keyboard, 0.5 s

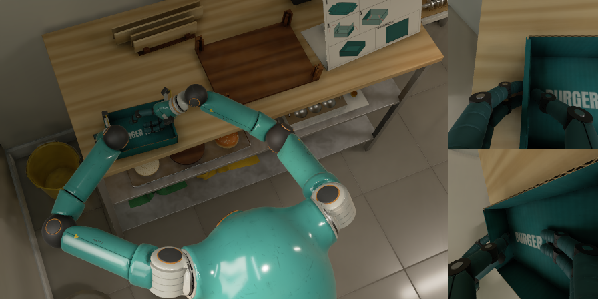R -170 1603 833, -76 64 -11, 63 77 11, 50, tips 0 -34 145, 12 33 147, -12 32 147. L -273 1616 787, -25 87 42, 94 11 33, 8, tips 0 19 144, 12 -6 146, -12 -6 146. Base. Camera 1642, 6 90 42, 100 -7 0

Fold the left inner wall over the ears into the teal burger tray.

R> z4 index 0 0 -1 L> d4 r45 l8 z43 thumb 0 14 1 index 0 -24 1 middle 0 -25 1
